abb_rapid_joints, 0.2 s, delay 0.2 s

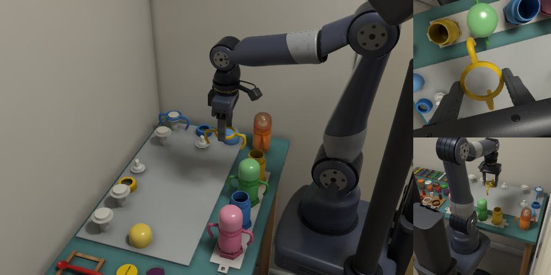R joints -3 2 101 1 76 -7, 365 17 226, 1 1 -100, -17 99 1, 59. Torso joints 478. Base. Camera -20 899 883, 37 -73 -58, -90 -44 -1
MoveAbsJ [-2.6,2.2,101.5,0.7,75.9,-7.4], vmax, fine, tool0;
g_MoveTo 59.1;
Set_torso [478.3];
Set_base [0.0,0.0,0.0];

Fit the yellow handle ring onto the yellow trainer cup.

MoveAbsJ [13.2,-5.2,111.2,0.2,73.7,-23.7], vmax, fine, tool0;
g_MoveTo 55.4;
Set_base [0.0,0.2,0.0];
